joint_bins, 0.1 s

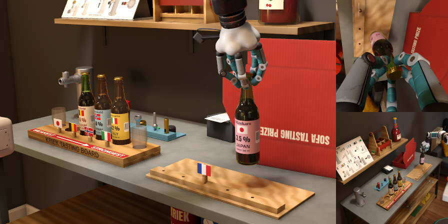R joints 46 33 78 16 52 -3, 582 -461 292, 36 -6 -93, 57 -77 28, 22, tips 0 -19 147, 18 -6 147, 11 16 146, -12 15 147, -18 -7 146. Torso joints 712. Camera -522 -933 510, 82 52 -24, 53 -85 -2

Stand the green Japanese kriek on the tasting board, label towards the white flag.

122 119 139 126 126 136 12 128 128 128 128 128 128 128 128 128 128 128 128 128 128 128 128
